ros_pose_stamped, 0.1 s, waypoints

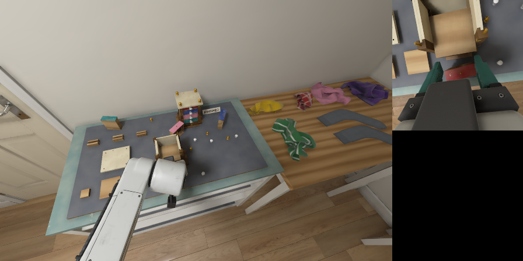R 768 203 127, 50 0 -87, 0 -100 0, 67. Base. Camera 514 176 680, 58 -15 -80, -26 -97 0
pose: {position: {x: 0.7684, y: 0.2034, z: 0.1267}, orientation: {x: 0.966, y: 0.001, z: 0.258, w: 0.002}}
gripper: {position: 0.0668}
base: {forward: 0.0000, left: 0.0000, turn_left: 0.000}

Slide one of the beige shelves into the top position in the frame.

pose: {position: {x: 0.7699, y: 0.2033, z: 0.1274}, orientation: {x: 0.966, y: -0.001, z: 0.259, w: 0.000}}
gripper: {position: 0.0563}
